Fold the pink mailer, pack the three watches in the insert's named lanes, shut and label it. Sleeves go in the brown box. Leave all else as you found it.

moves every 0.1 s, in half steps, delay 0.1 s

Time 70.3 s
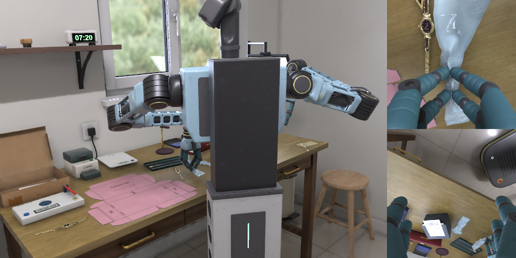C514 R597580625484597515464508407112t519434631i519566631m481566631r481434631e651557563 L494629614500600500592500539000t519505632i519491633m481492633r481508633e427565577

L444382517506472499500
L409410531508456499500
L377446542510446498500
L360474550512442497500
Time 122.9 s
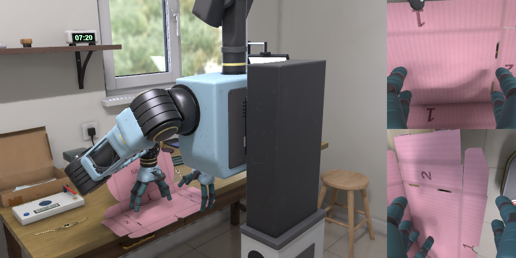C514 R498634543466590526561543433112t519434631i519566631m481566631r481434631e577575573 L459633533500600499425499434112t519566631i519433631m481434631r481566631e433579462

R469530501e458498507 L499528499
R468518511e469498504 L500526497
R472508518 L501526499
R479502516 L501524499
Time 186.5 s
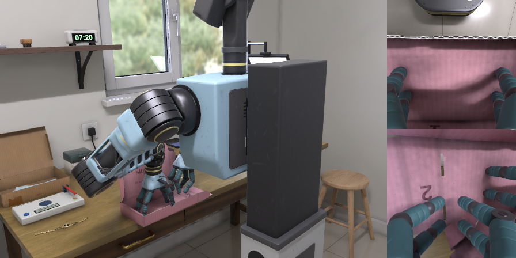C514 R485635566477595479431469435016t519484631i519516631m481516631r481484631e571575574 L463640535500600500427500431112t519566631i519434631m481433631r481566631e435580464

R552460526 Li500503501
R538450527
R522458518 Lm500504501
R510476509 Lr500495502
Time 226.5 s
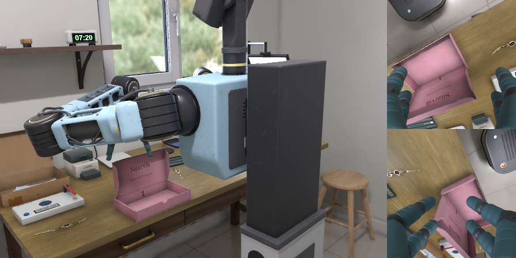C514 R497583573478597503523508403039t519472631i519527631m481528631r481472631e583546584 L444584523496599512402498482112t519566631i519434631m481434631r481566631e414547449

L432494435513578512500
L456496454509556508500
L476498475505532507500
hold
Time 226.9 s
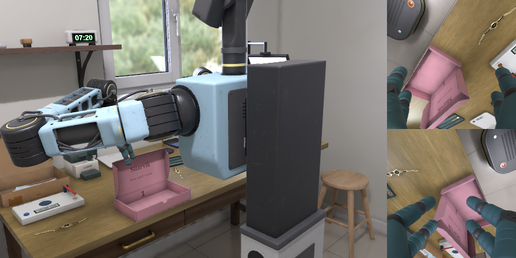C514 R497583573478597503523508403039t519472631i519527631m481528631r481472631e583546584 L432583512498598522404492526112t519566631i519434631m481434631r481566631e413545427

hold
hold
hold
hold
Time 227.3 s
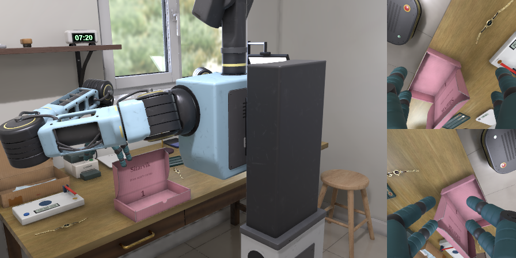C514 R497583573478597503523508403039t519472631i519527631m481528631r481472631e582546584 L431583511498597522405491530112t519566631i519434631m481434631r481566631e413545427

hold
R503498497
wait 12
L493510499497506500500t500488500i500512500m500512500r500488500
L483522501494512500500
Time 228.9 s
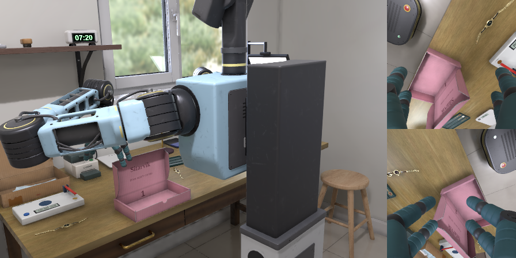C514 R497582573478597503523508403039t519472631i519527631m481528631r481472631e583546584 L431583511498598522405491530112t519566631i519434631m481434631r481566631e413545427

L473534503494518500500i500512500m500511500r500488500
L468542503493520502500t500490499i500511499m500510499r500489499
L465546503493520502500t500490500i500511500m500511500r500489499
L465546503494520503500t500489496i500512495m500511497r500488494
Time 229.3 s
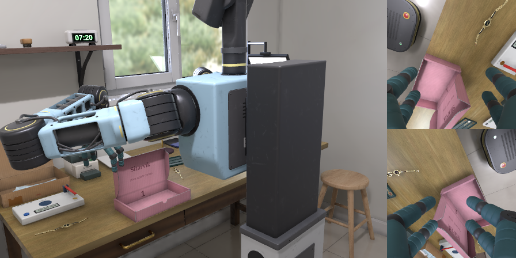C514 R497582573478597503523508403039t519472631i519527631m481528631r481472631e583546584 L427589512500598519408492539085t519551631i519449631m481449631r481551631e413546427

L463546504494520503500t500488488i500513488m500511489r500487487
L463548504494520503500t500484482i500517482m500514484r500483482
L463548504493520502500t500486484i500514484m500515483r500486485
L463548504493522502500t500490489i500511488m500512487r500490489
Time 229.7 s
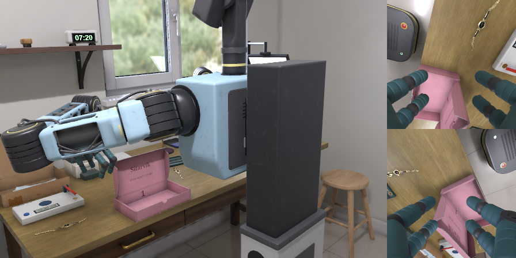C514 R497582573478597503523508403039t519472631i519527631m481528631r481472631e583546584 L420597513501599515413493549050t518533618i519466619m481464621r481533618e413548428

L463548504494520503500t500491494i500508493m500509491r500491493
L465548503493520505500t500496497i500507496m500509495r500493496
L465546503493520505500t500496498i500506497
L463546501493520505500t500498499i500502499m500502499r500498499
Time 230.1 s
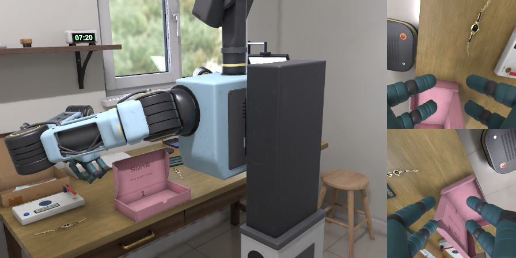C514 R497582573478597503523508403039t519472631i519527631m481528631r481472631e583546584 L414605514501599511420495560030t519523610i519477610m481476610r481523609e414551431

L463548504493520502500t500497499i500504498m500504498r500496498
L463548504494520503500t500493496i500510494m500510494r500489494
L463548504494520503500t500499500i500501500m500501500r500500501
L465548503494522503500t500501501
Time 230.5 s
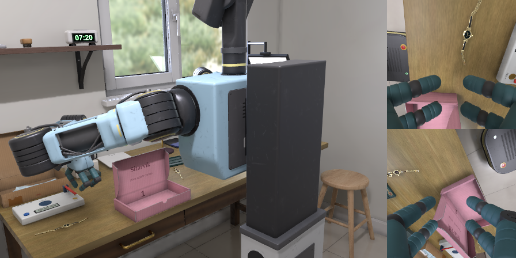C514 R497582573478597503523508403039t519472631i519527631m481528631r481472631e583546584 L408613514501600507427496569019t519518607i519483606m481483607r481516606e414553434

L468548503493520502500i500495503r500505503
L469550504494520503500
L472554504493520505500r500501500
L476554502494520503500
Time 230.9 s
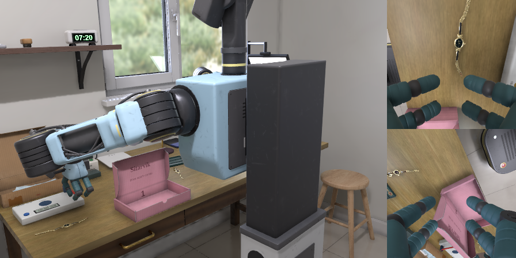C514 R497582573478597503523508403039t519472631i519527631m481528631r481472631e583546584 L402621515501600503436499577025t519521609i519479609m481480609r481520609e415555438

L483552501496514502500
L487548499499508501500
L493542499
L496532499
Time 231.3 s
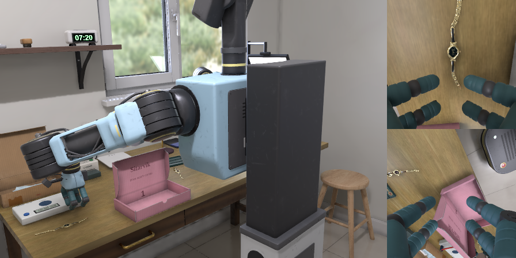C514 R497582573478597503523508403039t519472631i519527631m481528631r481472631e583546584 L399630516501600500442500581025t519521609i519479609m481479609r481521609e416558442

L499518499
hold
L501502499
hold
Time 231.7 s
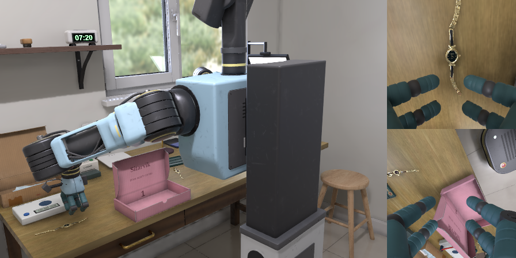C514 R497582573478597503523508403039t519472631i519527631m481528631r481472631e583546584 L399633516500600500442500582025t519521609i519479609m481479609r481521609e416560443

hold
L514516508500498500500t500504500i500496500m500496500r500504500
L525534515500496500500
L523554513499494501500i500497500r500503500
L514560508
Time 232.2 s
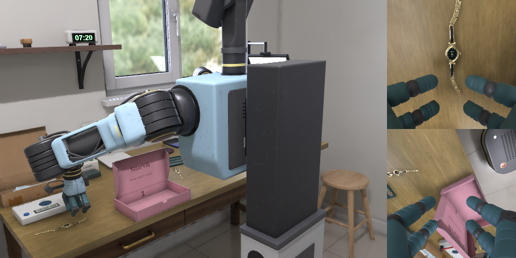C514 R497582573478597503523508403039t519472631i519527631m481528631r481472631e583546584 L400635517500600500442500581030t519523609i519477609m481477609r481523609e417561444

L506546503
L503526500500498500500
L501508499
hold
